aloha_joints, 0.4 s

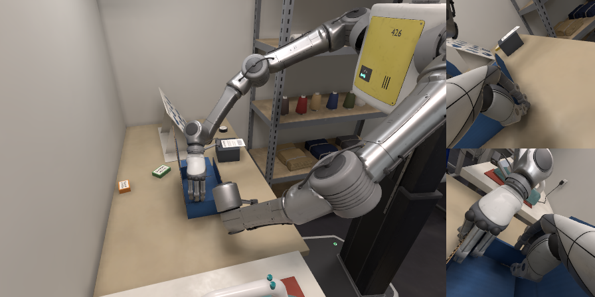R joints 69 18 -119 42 6 37 65, 684 26 89, 5 14 -99, 1 99 14, 27, tips 15 29 135, 25 73 136, 6 72 134, -11 72 131. L joints 50 30 -91 55 -37 34 79, 582 44 21, -1 -13 -99, -2 99 -13, 4, tips 19 -51 131, 26 -54 135, 4 -88 137, -13 -66 131. Torso joints 914. Base. Camera 643 725 700, -6 -86 -51, -100 7 0
[0.875, 0.523, -1.592, 0.956, -0.639, 0.595, 1.382, 0.04, 0.019, -0.051, 0.131, 0.026, -0.054, 0.135, 0.004, -0.088, 0.137, -0.013, -0.066, 0.131, 1.203, 0.310, -2.074, 0.725, 0.101, 0.647, 1.141, 0.26, 0.015, 0.029, 0.135, 0.025, 0.073, 0.136, 0.006, 0.072, 0.134, -0.011, 0.072, 0.131, 0.914, 0.000, 0.000, 0.000]

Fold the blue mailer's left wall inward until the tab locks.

[0.874, 0.522, -1.588, 0.953, -0.637, 0.597, 1.376, 0.00, 0.025, -0.079, 0.113, 0.017, -0.026, 0.119, 0.006, -0.089, 0.137, -0.012, -0.052, 0.125, 1.175, 0.270, -2.092, 0.643, 0.116, 0.680, 1.133, 0.26, 0.015, 0.029, 0.135, 0.025, 0.072, 0.136, 0.006, 0.073, 0.136, -0.011, 0.072, 0.131, 0.913, 0.000, 0.000, 0.000]
